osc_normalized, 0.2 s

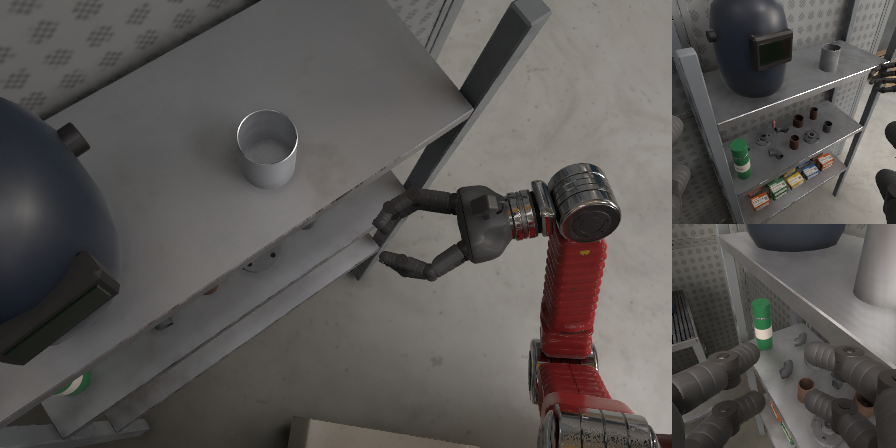R 234 -468 409, 90 28 -35, 30 -96 0, 28, tips 19 -23 147, 18 21 146, -18 21 147, -18 -21 147. L 448 112 658, 19 -91 -37, -98 -20 0, 126, tips 18 74 147, 18 -74 147, -18 -74 147, -18 74 147. Camera 345 -240 1197, -5 -29 -96, -98 -16 10

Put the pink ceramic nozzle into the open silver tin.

[0.046, 0.050, -0.284, 0.011, -0.046, -0.066, 0.51, 0.000, 0.000, 0.000, 0.000, 0.000, 0.000, 0.000, 0.000, 0.000, 0.000, 0.000, 0.000, 0.000, 0.000, 0.000, 0.000, 0.000, 0.000, -1.00, 0.000, 0.000, 0.000, 0.000, 0.000, 0.000, 0.000, 0.000, 0.000, 0.000, 0.000, 0.000]
